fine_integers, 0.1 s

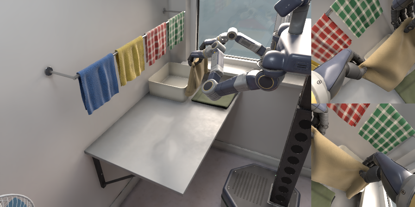R 588 -321 1076, 35 6 -93, 93 13 36, 3, tips 17 44 121, 20 63 126, 4 60 125, -12 56 122, -28 57 109. L 585 -129 1077, 34 -5 -94, -91 22 -34, 2, tips 16 -43 122, 17 -61 126, 4 -59 125, -12 -54 121, -28 -55 109. Base. Camera -2 1299 1808, 45 -70 -56, -86 -50 -7
58811,-32105,107615,18885,21791,4105,279,1701,4386,12125,2006,6286,12564,392,6043,12519,-1234,5623,12159,-2806,5731,10925,58533,-12899,107702,-17878,22567,-3790,212,1608,-4262,12177,1712,-6074,12575,388,-5874,12471,-1191,-5405,12070,-2762,-5532,10909,0,0,0

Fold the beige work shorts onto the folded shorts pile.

58942,-35635,107611,18931,21654,4167,0,1956,6915,10735,1977,4120,11723,418,5193,12143,-1216,5569,12151,-2799,5727,10927,58864,-16233,107720,-17735,22598,-3855,0,1975,-7013,10681,1955,-3834,11668,412,-5005,12067,-1168,-5199,11978,-2754,-5528,10910,8,1,0
